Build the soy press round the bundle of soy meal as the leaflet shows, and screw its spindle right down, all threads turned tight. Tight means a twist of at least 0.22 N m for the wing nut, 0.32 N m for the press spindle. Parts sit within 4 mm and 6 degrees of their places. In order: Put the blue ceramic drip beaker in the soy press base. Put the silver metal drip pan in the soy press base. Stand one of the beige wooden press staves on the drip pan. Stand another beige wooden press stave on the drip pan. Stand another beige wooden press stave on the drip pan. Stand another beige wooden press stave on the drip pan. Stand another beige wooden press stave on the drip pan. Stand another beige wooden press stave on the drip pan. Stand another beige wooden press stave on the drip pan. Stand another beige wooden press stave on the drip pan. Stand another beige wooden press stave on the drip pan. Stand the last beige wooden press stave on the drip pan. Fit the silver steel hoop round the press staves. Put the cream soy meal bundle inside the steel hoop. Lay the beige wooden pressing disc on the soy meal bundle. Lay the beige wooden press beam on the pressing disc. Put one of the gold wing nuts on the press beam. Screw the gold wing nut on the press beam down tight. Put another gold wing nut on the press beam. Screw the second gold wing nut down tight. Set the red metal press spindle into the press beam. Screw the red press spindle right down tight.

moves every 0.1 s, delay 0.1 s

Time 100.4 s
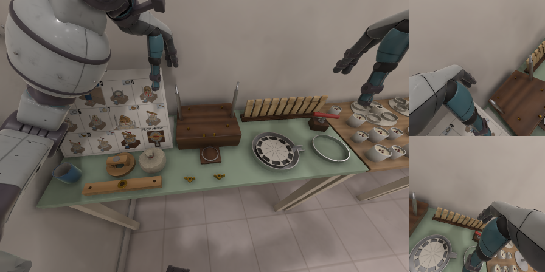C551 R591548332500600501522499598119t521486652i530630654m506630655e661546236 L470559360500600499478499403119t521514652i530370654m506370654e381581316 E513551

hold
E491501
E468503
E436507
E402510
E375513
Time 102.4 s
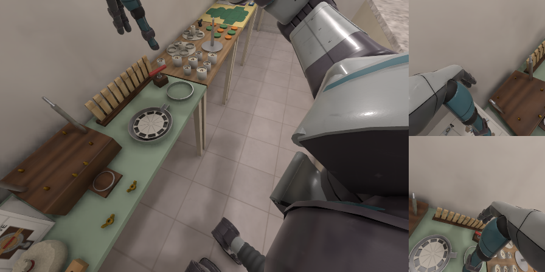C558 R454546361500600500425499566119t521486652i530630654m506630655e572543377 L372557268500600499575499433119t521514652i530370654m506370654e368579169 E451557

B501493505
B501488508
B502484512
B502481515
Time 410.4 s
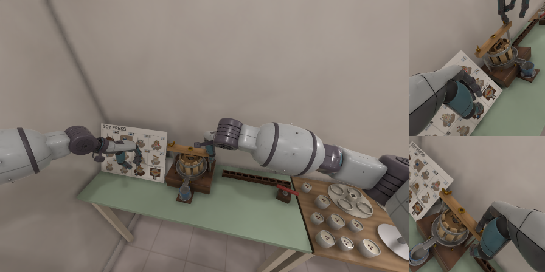C539 R504623373494600506483494598022t521527653i523586654m509554593e622581303 L412639369500600500443500418014t522459653i534425655m509424655e332551261 E506538

R513501521i499504501
R523500512
R525499500500500500500i499504500e518494488
R522499488i499503500e519494486
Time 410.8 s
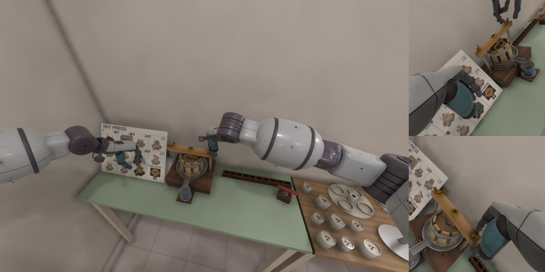C539 R509624379495600505482495598023t521527653i522588655m509554593e623580303 L412640369500600500443500418014t522459653i534425655m509424654e332551261 E506538

R512500480499499500500
R500500476
R487500480499500499500i500497500
R479500488i500495499
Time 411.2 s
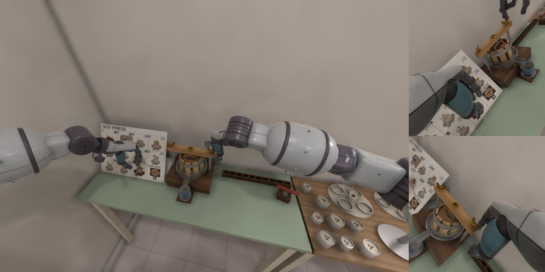C539 R513624371495600504481495598026t521527653i521594655m509554593e628579298 L412639369500600500443500418014t522459653i534425655m509424654e332551261 E506538

R476500501499499499500i500494499
R477501512i500496499
R486501520i500498500e484496514
R499501525499499499500
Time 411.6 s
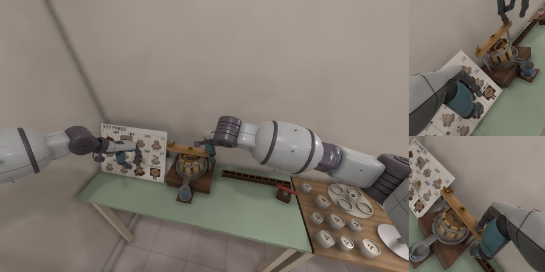C539 R505624372496600503481496598022t521527653i523586654m509554593e621581304 L412639369500600500443500418014t522459653i534425655m509424654e332551261 E506538

R512500522i499503501
R522500513i499505501
R525500501500500500500
R523500489i499503500
